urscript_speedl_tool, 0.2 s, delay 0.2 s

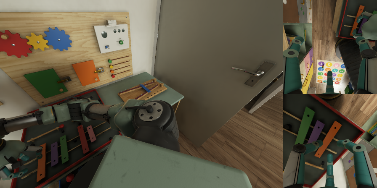R -484 494 111, 0 100 0, -80 0 -60, 44, tips 0 -30 147, 26 15 146, -25 15 146. L -562 303 -50, 0 100 0, 27 0 96, 142, tips 0 82 147, 71 -41 147, -71 -41 147. Base. Head -75 41. Camera 578, 0 66 75, 100 -1 0

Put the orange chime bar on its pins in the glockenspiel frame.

speedl(in_tool([-0.069, 0.003, 0.114, 0.00, 0.00, 0.00]), a=5) # right
rq_move(177) # right
set_thumb([0.000, 0.000, 0.000]) # right
set_index([0.000, 0.000, 0.000]) # right
set_middle([0.000, 0.000, 0.000]) # right
speedl(in_tool([0.000, 0.000, 0.000, 0.00, 0.00, 0.00]), a=5) # left
rq_move(0) # left
set_thumb([0.000, 0.000, 0.000]) # left
set_index([0.000, 0.000, 0.000]) # left
set_middle([0.000, 0.000, 0.000]) # left
set_base([0.000, 0.000, 0.00])
set_head([0.00, 0.00])
